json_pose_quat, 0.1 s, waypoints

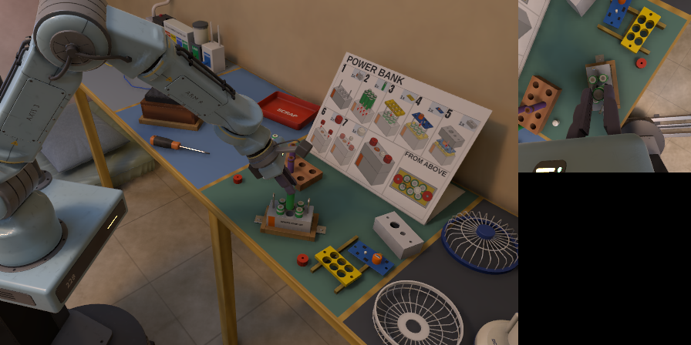R 616 184 136, 57 2 -82, 5 -100 1, 17. Base. Camera 706 -487 725, -18 76 -63, 97 23 0
{"arm": {"position": [0.616, 0.184, 0.136], "rotation": [0.004, -0.953, -0.025, -0.300], "gripper": 0.017}, "base": [0.000, 0.000, 0.000]}

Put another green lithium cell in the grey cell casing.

{"arm": {"position": [0.616, 0.184, 0.128], "rotation": [0.007, -0.953, -0.035, -0.302], "gripper": 0.014}}
